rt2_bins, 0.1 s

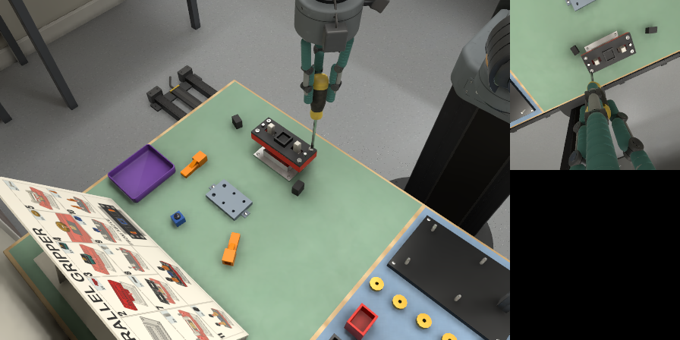R 360 -243 241, 1 1 -100, 30 -95 -1, 31. Base. Camera 840 80 809, -40 -41 -82, -69 73 -3

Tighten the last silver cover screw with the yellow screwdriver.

0 128 128 128 128 128 82 211 128 128 128
